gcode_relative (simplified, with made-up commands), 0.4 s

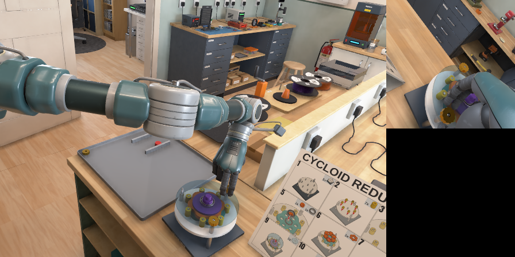R 502 -464 122, 0 -1 -100, -92 -40 0, 30, tips 16 25 124, 23 69 125, 6 71 125, -10 42 58, -22 41 53. Base. Camera -47 -775 659, 65 56 -51, 70 -71 12

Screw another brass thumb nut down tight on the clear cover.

G91 G1 X-0.4 Y0.1 Z-1.4 A0.3 B0.3 C50.1 S31.9
M100 (index) 0.9 -1.0 -0.4
M100 (middle) -0.1 -2.1 -0.3
M100 (ring) 0.1 -1.0 4.5
M100 (little) 0.5 -1.5 4.6
